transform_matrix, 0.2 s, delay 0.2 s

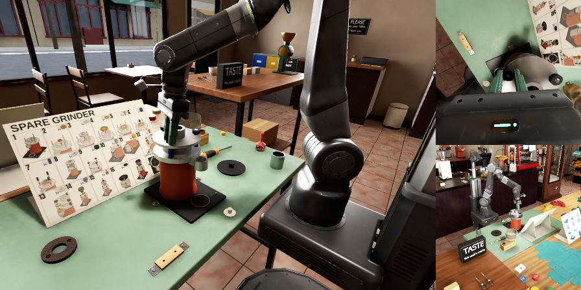R 443 207 232, 4 12 -99, 95 -31 0, 24. Base. Camera -53 606 515, 56 -71 -43, -77 -64 5
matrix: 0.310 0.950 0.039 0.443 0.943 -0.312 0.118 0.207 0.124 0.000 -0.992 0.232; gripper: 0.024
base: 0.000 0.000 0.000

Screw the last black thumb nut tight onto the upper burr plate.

matrix: 0.942 0.316 0.118 0.443 0.313 -0.949 0.040 0.207 0.124 0.000 -0.992 0.231; gripper: 0.000
